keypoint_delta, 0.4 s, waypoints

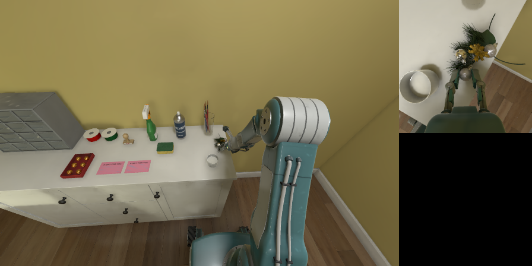R 143 640 523, -32 83 45, 82 1 57, 22. Base. Head 0 45. Camera 746, 0 70 71, 100 0 0

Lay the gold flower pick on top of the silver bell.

R501406459502499504493499498
